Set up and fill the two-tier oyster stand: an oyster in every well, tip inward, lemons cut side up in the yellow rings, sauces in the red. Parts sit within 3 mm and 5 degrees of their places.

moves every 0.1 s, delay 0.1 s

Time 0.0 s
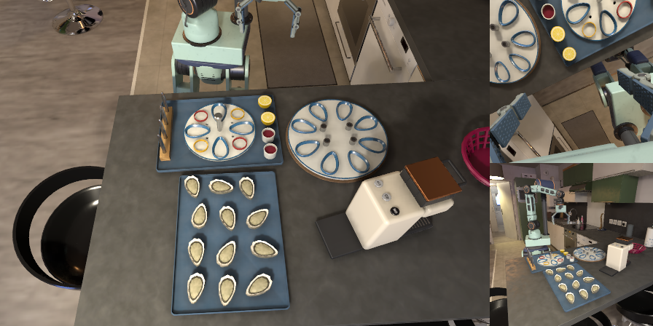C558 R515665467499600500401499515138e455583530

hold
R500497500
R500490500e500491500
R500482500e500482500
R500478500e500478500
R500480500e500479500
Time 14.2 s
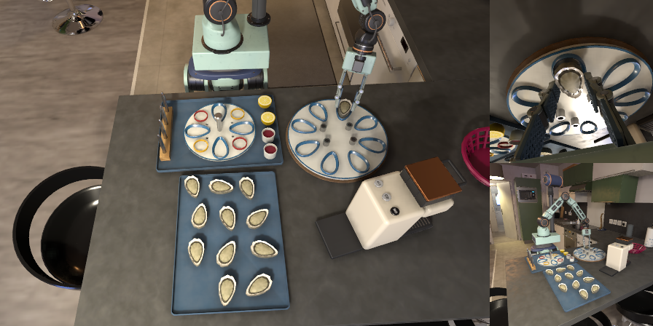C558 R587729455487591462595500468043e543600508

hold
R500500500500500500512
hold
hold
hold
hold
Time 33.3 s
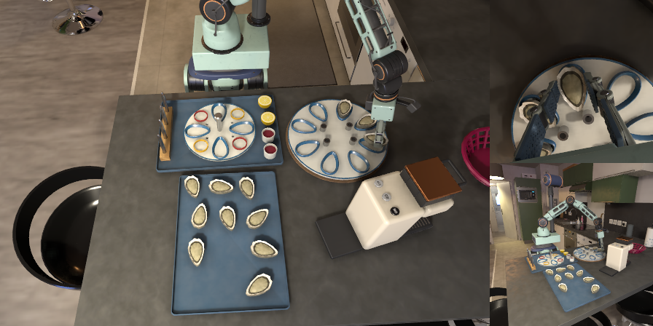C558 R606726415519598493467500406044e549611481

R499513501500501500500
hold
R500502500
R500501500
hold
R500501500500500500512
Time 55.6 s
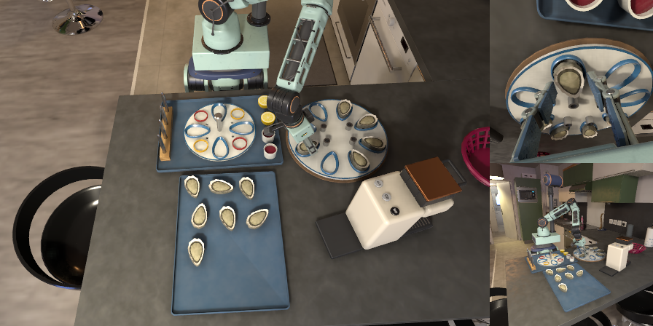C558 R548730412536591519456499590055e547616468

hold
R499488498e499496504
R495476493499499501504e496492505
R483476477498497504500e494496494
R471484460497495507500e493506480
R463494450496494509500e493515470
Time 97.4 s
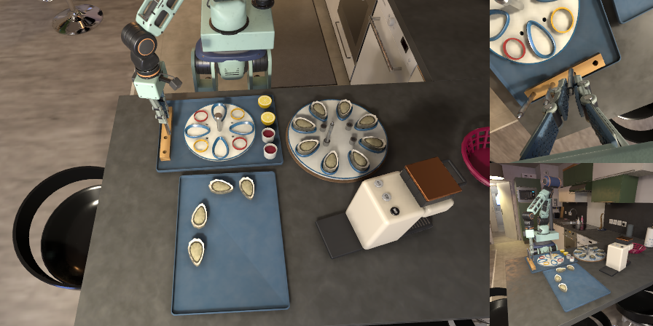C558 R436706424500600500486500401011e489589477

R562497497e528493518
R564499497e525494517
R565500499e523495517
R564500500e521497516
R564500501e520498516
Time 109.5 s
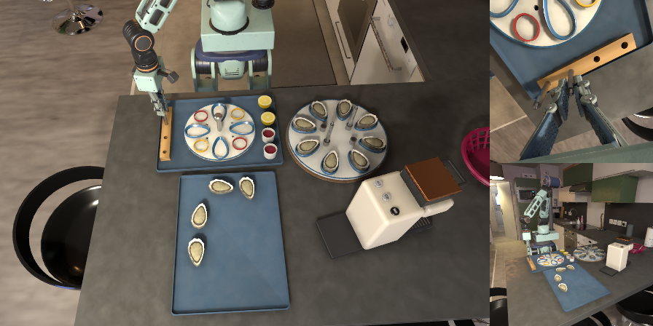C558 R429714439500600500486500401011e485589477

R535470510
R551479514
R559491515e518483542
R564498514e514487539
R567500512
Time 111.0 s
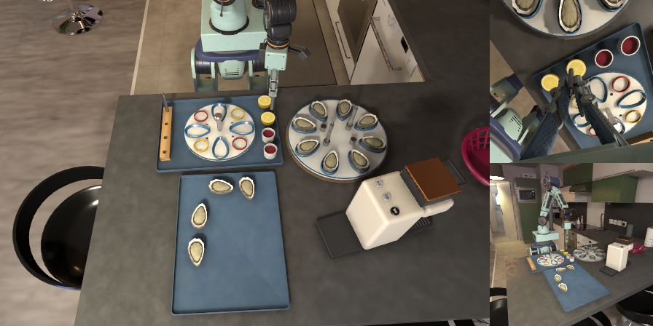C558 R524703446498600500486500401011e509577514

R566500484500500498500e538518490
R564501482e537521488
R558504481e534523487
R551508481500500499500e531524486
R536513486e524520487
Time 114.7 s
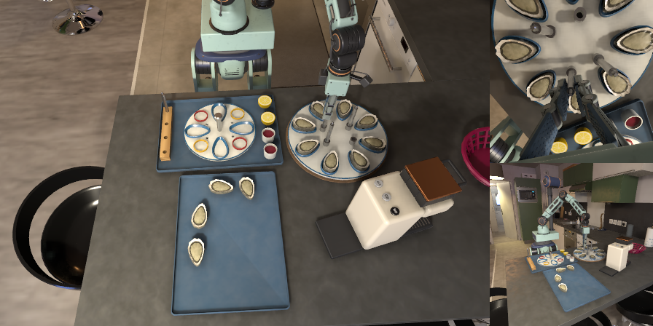C558 R565715433499600501486500401018e539597502

R500500500
hold
hold
hold
hold
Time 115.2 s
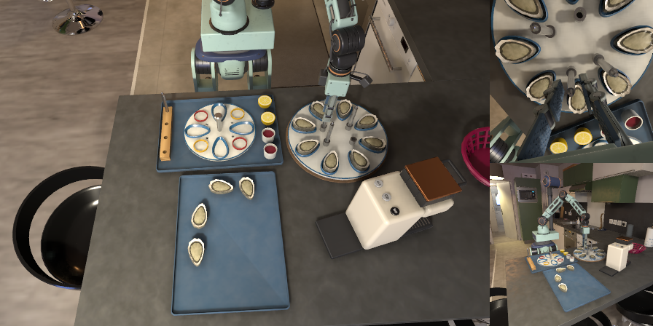C558 R565715433499600501486500401030e539597502

hold
R500487500
R498474500500500500506
R488464502e485484512
R476463504e479480514
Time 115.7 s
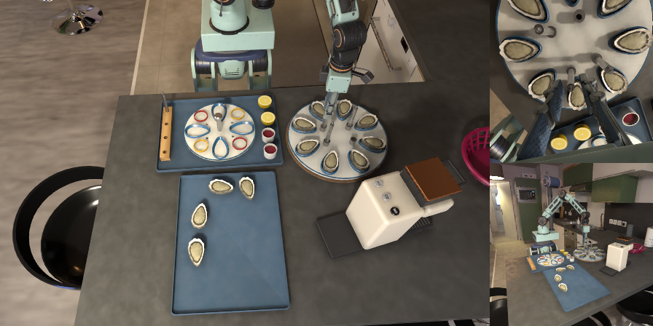C558 R564710433499600500486500401032e537595503

R459474506e472478512
R444489508e468478509
R436498509e467480507
R435502509
R434503510500500501500
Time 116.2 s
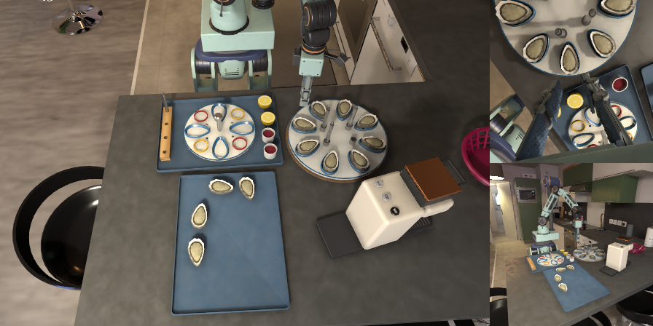C558 R541699436500600500486500401036e522583509

R434503509
R434503509
R434503509e474493504
R434503510e477494504
R434502510e479495501
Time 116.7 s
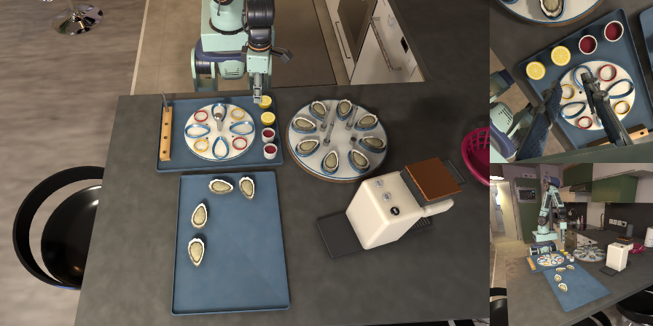C558 R505700441500600500486500401036e504576511

R433502509e482497499
R434503508e486499496
R434503508e489500492
R434503509499501502500e491501487
R433503509e493503482
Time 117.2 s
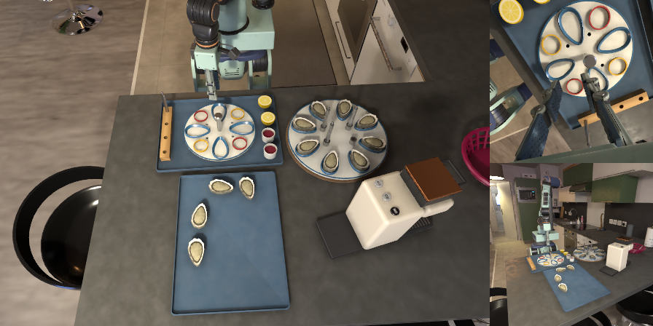C558 R470702447501600500486500401036e494575510

R433503509
R435503508
R441502507
R455501506
R470501504
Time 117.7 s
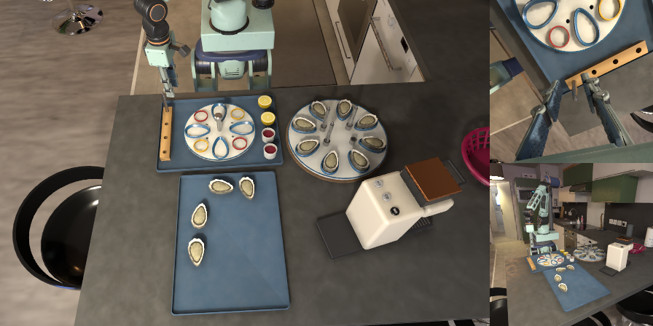C558 R435703452500600500486500401036e487578497

R485501502
hold
R500500500
hold
R500501500
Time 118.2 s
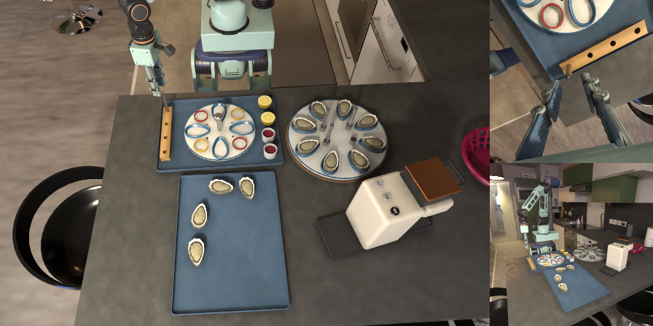C558 R427703453500600500486500401036e484580494

R501507502
R502515504501500500500e501505489
R502522504e500508483
R501525502e497509482
R500523501
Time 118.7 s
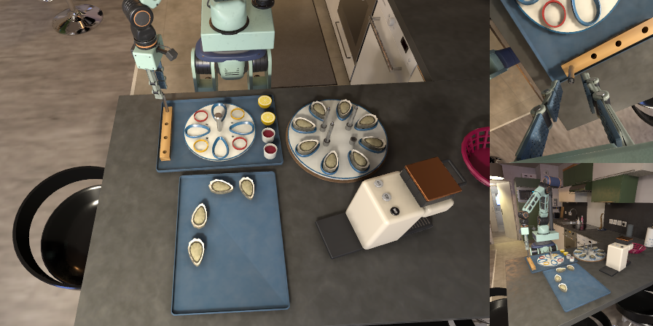C558 R428709454500600501486501401036e484582490

R499517500
R500510500
R500505500
R500502500
hold
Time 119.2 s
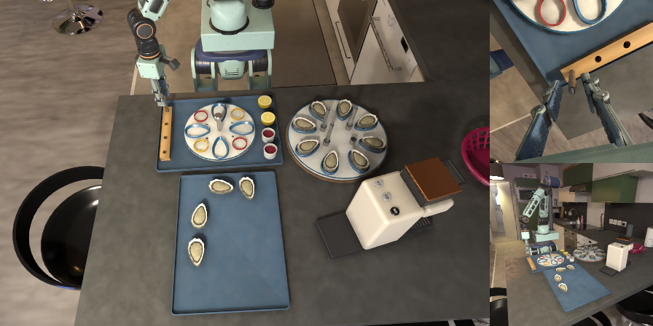C558 R428717455500600501486501401036e482585484

hold
R500500500500500500464
hold
hold
hold
hold
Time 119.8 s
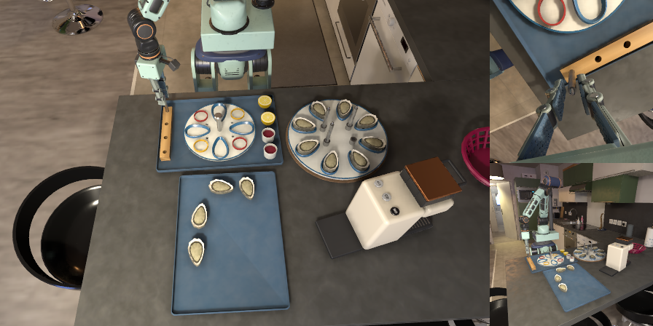C558 R428718455500600501486501401017e482585484

hold
hold
hold
R500487500
R503474499
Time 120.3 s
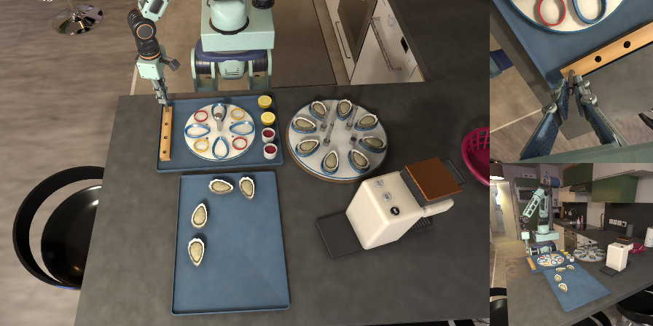C558 R428718455500600501486501401011e482585484

R518467497
R536469493e519485535
R551478489e520488533
R560489488e516491528
R564496487e513494523
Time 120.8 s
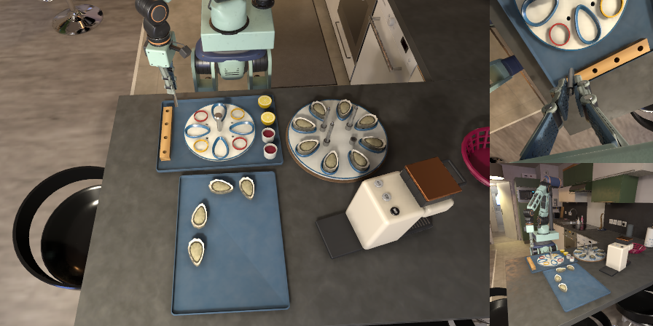C558 R441703452499600500486500401011e490577500

R566498487500500498500e512497517
R567498486
R566498486
R566497486
R567497486e522504500
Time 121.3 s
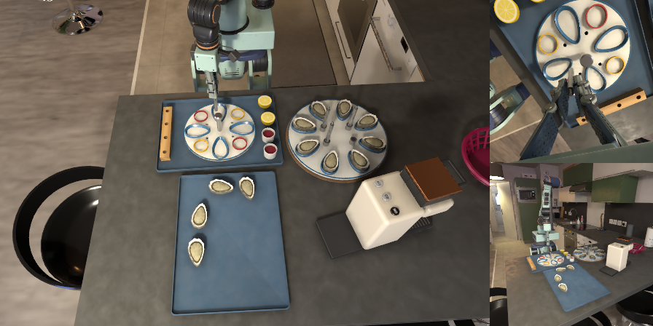C558 R473702445499600500486500401011e497576509

R567498486
R566498486
R565498486
R566498486e532513494
R567498486500499499500e534515494
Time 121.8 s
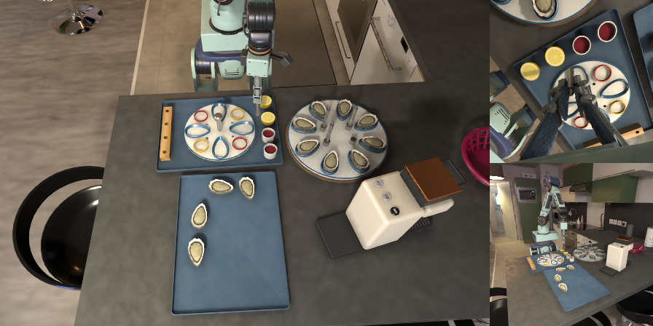C558 R512700437499600500486500401011e511579508

R567498486e533517493
R565498486500500499500e531518492
R566498486e531520491
R565498486e531523490
R566498486e530525489
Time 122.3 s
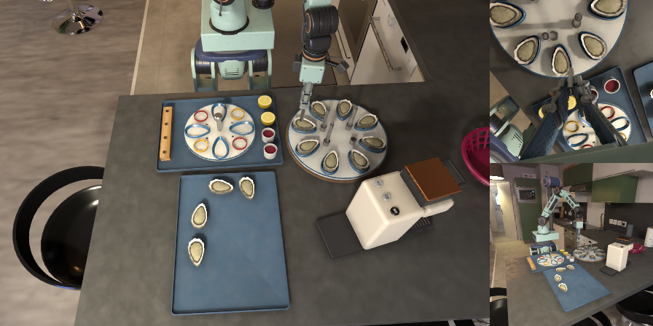C558 R547699429499600501486501401011e529589505

R564500486e529528487
R561503486e527530485
R554510488e524531484
R545517490500500499500e521531484
R528522493
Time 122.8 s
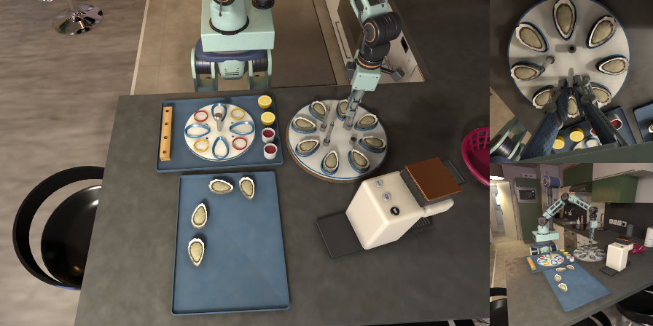C558 R581701422498600501486501401011e545605498

R513522496
R503513498
R499505499
hold
hold
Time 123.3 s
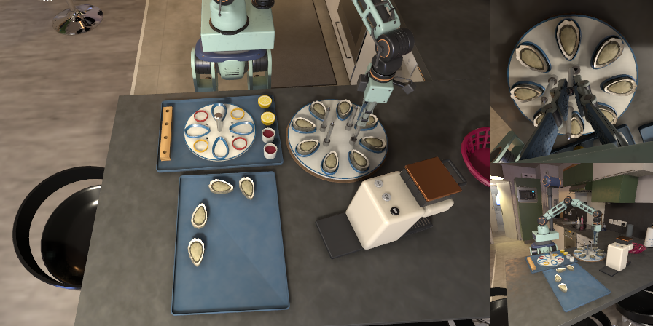C558 R589709420499600501486501401011e549612494

R497499496
R495499493
R496499495
hold
hold
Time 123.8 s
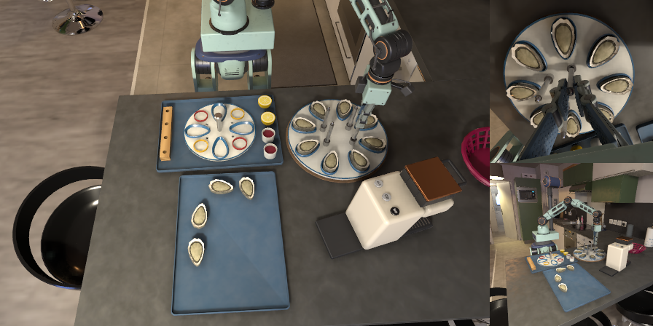C558 R588709418499600501486501401011e549612492

hold
R500501499
R500502499
R500504500
R501504500
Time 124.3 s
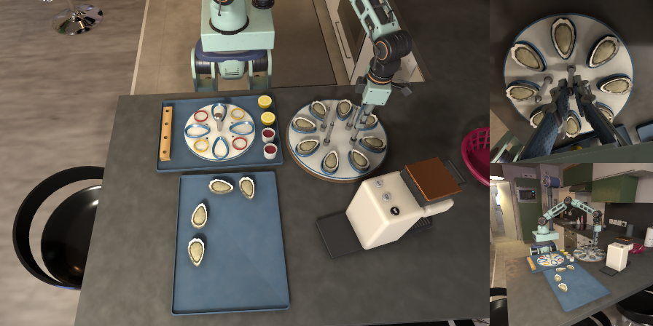C558 R588709418499600501486501401011e549613492

R500505500
R500505500
R500504500
hold
hold
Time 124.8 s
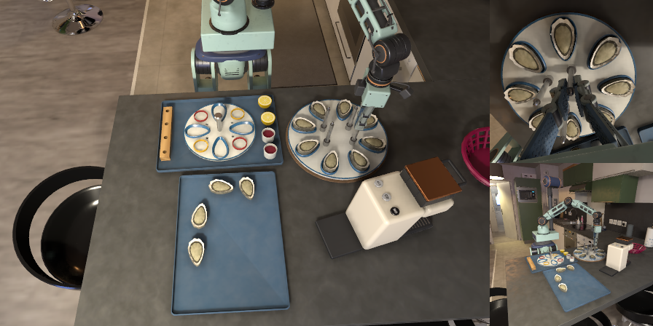C558 R588712418499600501486501401011e549614492

hold
R500504500
R500508500
R500509500
R500508500
R500505501
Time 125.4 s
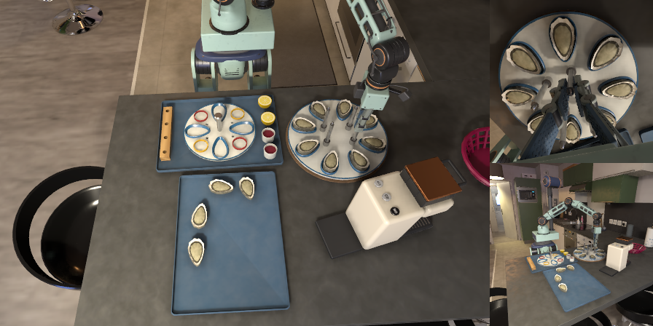C558 R588714418499600501486501401011e550615491

hold
hold
R500501500500500500519
hold
hold
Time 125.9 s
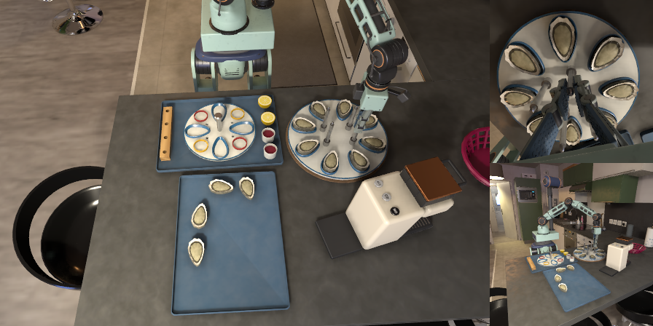C558 R588715418499600500486500401012e550615492

hold
hold
hold
hold
hold
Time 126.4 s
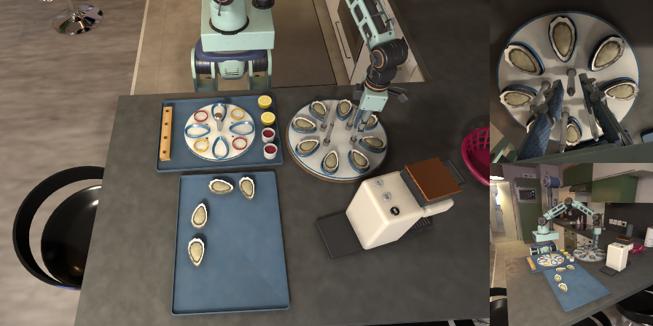C558 R588716418499600500486500401030e550615492

hold
hold
hold
hold
hold
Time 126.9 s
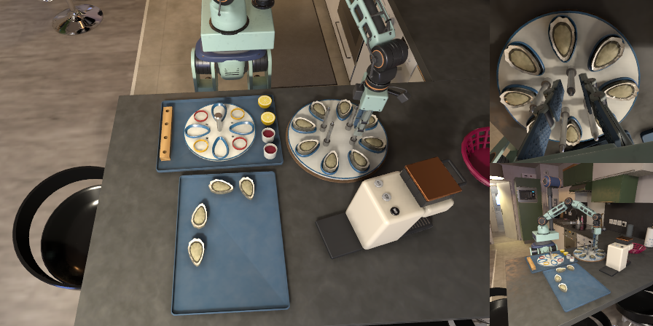C558 R588716418499600500486500401030e550615492

R500488500
R498475500500500500520
R491465502e492484508
R480464503e488478511
R462474505e482472513
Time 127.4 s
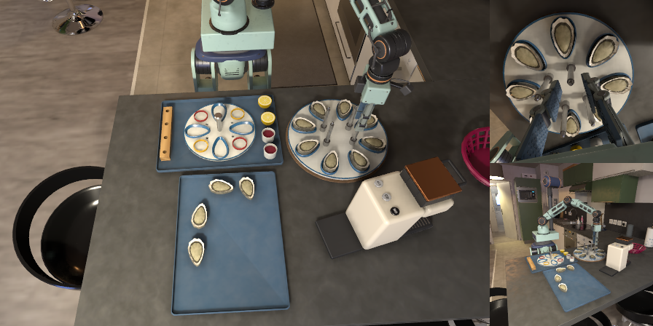C558 R587709418500600500486500401038e548610493

R446487507
R439498509
R438502509
R437504508500500501500e476478508
R437503508e477481507
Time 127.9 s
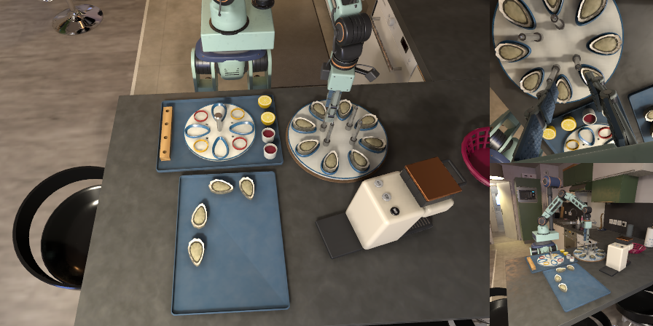C558 R559700423500600500486500401050e535595500

R437504509e475482505
R437504508e474484503
R437504508e475486502
R437504509500500501500e475488501
R437503509e476490500
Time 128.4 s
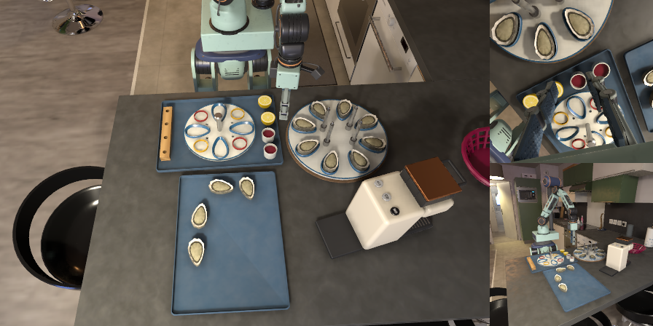C558 R525702427500600500486500401050e520585502

R438503508
R438504508
R440505508
R444507508
R450510507e489501490
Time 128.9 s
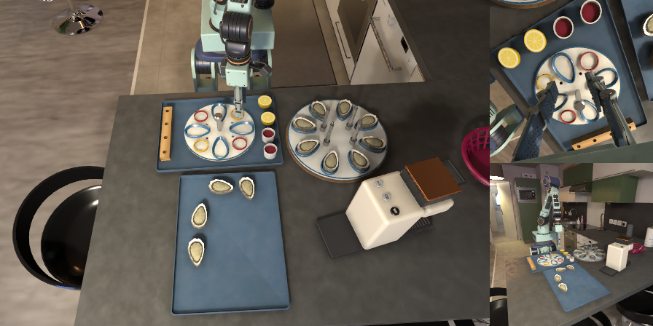C558 R491704432500600500486500401050e507580500

R465513505e496504488
R479513502e499504489
R490509501499500502500e501502493
Re502500498
hold
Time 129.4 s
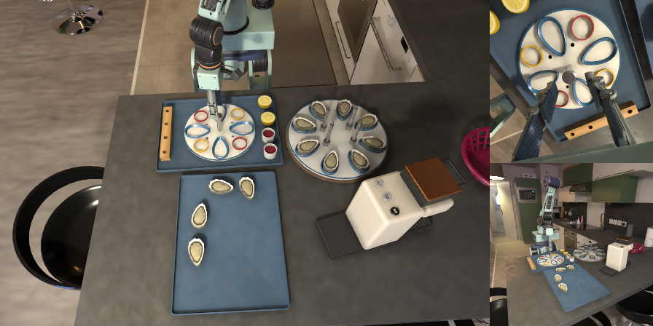C558 R474710434500600500486500401050e503582495

hold
R501510501501500500500
R502520503
R501524502
R501521501
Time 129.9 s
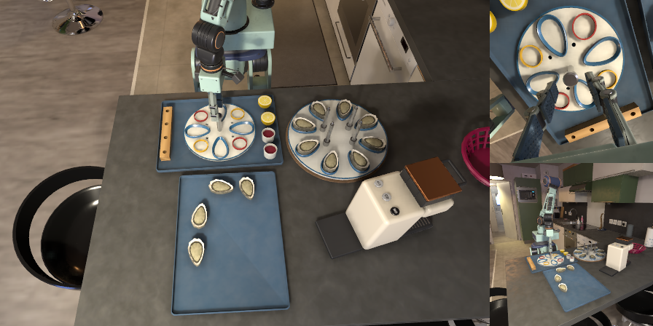C558 R475714435499600500486500401050e504583492

R500513500
R500506500
hold
hold
R500500500500500499460
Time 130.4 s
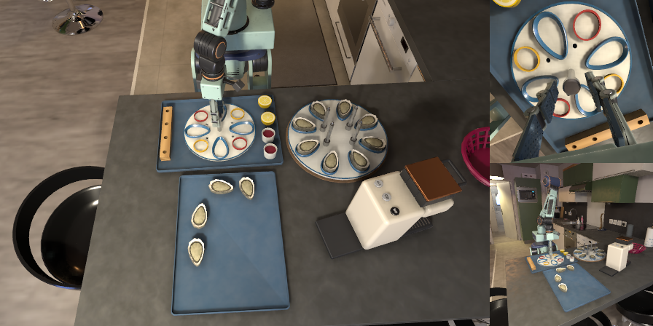C558 R475721435499600500486500401050e505586487

R500500500500500499460
R500500500500500500460
R500500500500500500460
hold
hold
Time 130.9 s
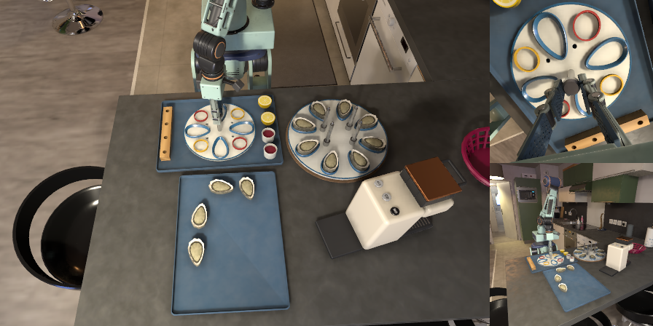C558 R475721435500600500486500401027e504585487

hold
hold
R500487500
R501473500
R508458499e499485531
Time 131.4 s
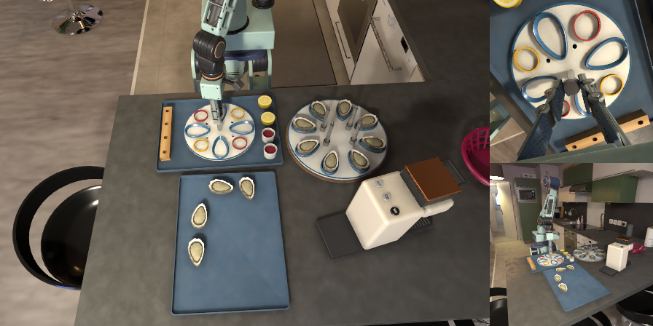C558 R475720435500600500486500401026e504585488

R517450499e498484537
R530453497e496486536
R541461496
R550470496
R554475496500500499500
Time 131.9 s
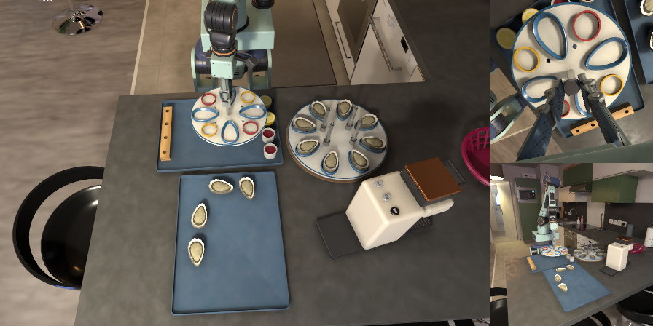C558 R487697434499600500486500401026e503578506

R556479495
R556482495e515503505
R558484495
R557485496
R557486495
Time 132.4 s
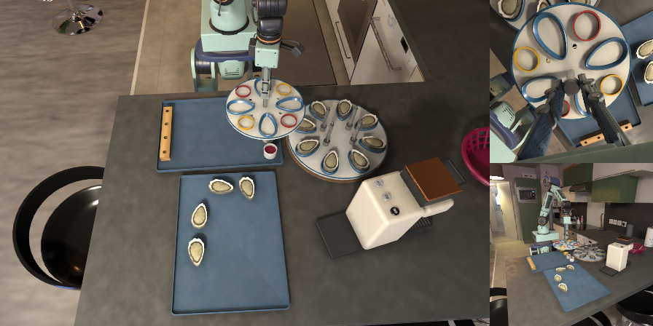C558 R517686432499600501486500401026e509578510

R558488495
R559490495e528512496
R558492495e529514496
R558494495e528516494
R557497495e527518492
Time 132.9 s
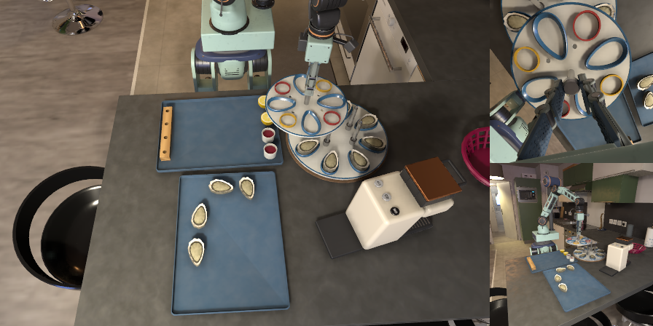C558 R545681429499600501486501401026e523584508

R553501496e527519492
R547505497e524519491
R534510497e518516493
R520513497
R508508499
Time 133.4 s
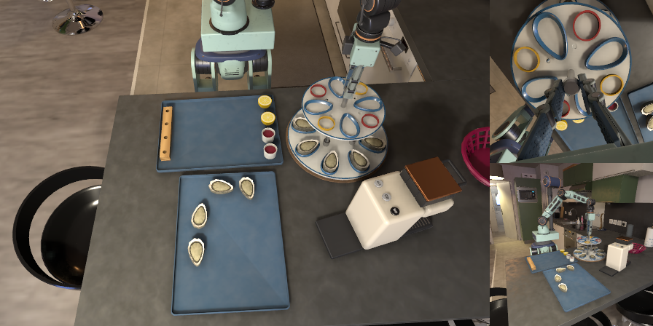C558 R575684427499600500486500401026e537594504

R501501500500500499500
hold
hold
hold
hold
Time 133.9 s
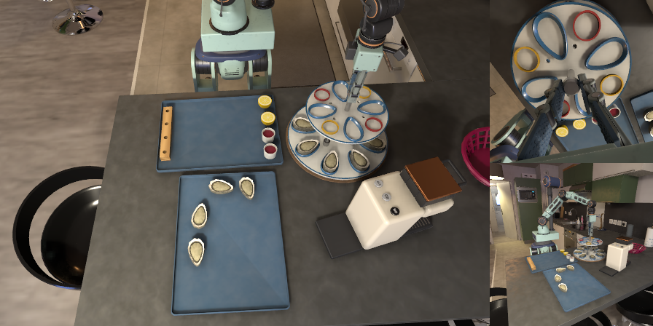C558 R577686426500600500486500401026e538596503

hold
R499497501
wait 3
R499498498499501500500
R498497496
R498498497
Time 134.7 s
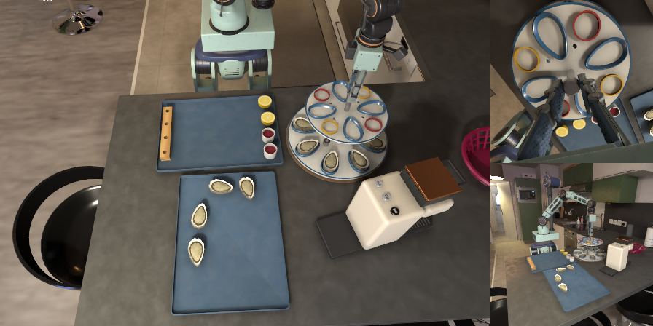C558 R577686426500600499485499401026e538596503

hold
hold
R500499501
R500502501
R500504501
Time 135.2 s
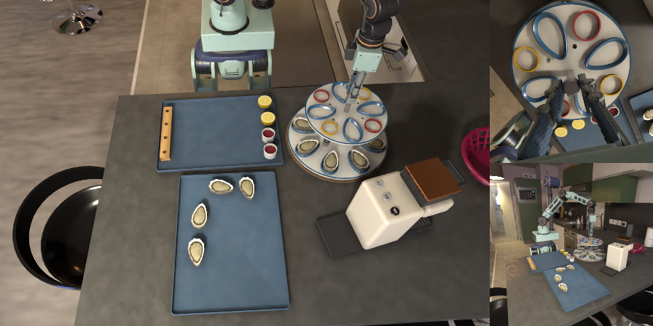C558 R576687426500600499485499401026e538596503

R500505500
R499505500
R499503500
hold
hold
